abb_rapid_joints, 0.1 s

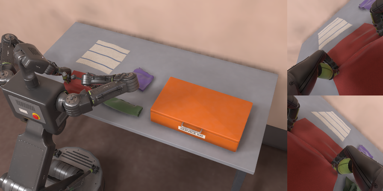R joints 95 41 -114 136 38 -74 101, 388 -103 21, 0 4 -100, 99 11 1, 0, tips 14 44 123, 18 52 126, 4 49 124, -12 47 122, -28 49 109. L joints 96 40 -116 136 38 -75 106, 384 100 20, 1 -5 -100, -100 8 -1, 0, tips 14 -38 125, 17 -52 126, 5 -50 125, -12 -47 122, -27 -49 110. Torso joints 334. Base. Camera -788 -1031 1562, 60 30 -74, 42 -91 -2
T_ROB_R: MoveAbsJ [95.1,41.4,-114.1,135.7,38.3,-74.3,101.3], vmax, fine, tool0;
T_ROB_R: g_MoveTo 0.0;
T_ROB_R: Set_thumb [13.6,44.5,122.9];
T_ROB_R: Set_index [18.5,51.8,125.9];
T_ROB_R: Set_middle [4.2,49.2,124.0];
T_ROB_R: Set_ring [-12.3,47.3,121.9];
T_ROB_R: Set_little [-28.0,49.3,109.2];
T_ROB_L: MoveAbsJ [96.5,40.0,-116.1,136.4,37.8,-75.0,105.8], vmax, fine, tool0;
T_ROB_L: g_MoveTo 0.0;
T_ROB_L: Set_thumb [14.4,-37.8,124.7];
T_ROB_L: Set_index [17.4,-51.5,125.7];
T_ROB_L: Set_middle [4.6,-50.4,124.6];
T_ROB_L: Set_ring [-12.3,-46.9,121.8];
T_ROB_L: Set_little [-27.2,-48.8,109.7];
Set_torso [333.7];
Set_base [0.0,0.0,0.0];

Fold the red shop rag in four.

T_ROB_R: MoveAbsJ [96.5,41.9,-113.1,136.4,40.4,-74.7,100.6], vmax, fine, tool0;
T_ROB_R: Set_thumb [18.5,65.6,112.8];
T_ROB_R: Set_index [19.4,36.2,119.4];
T_ROB_R: Set_middle [4.7,43.9,121.3];
T_ROB_R: Set_ring [-12.2,47.8,121.7];
T_ROB_R: Set_little [-27.8,50.0,109.2];
T_ROB_L: MoveAbsJ [97.8,40.3,-114.9,137.1,40.0,-75.5,105.1], vmax, fine, tool0;
T_ROB_L: Set_thumb [18.4,-65.5,112.2];
T_ROB_L: Set_index [19.6,-34.6,118.7];
T_ROB_L: Set_middle [4.9,-44.3,121.4];
T_ROB_L: Set_ring [-12.3,-47.6,121.7];
T_ROB_L: Set_little [-27.1,-48.7,109.7];
Set_base [0.0,-0.2,0.0];
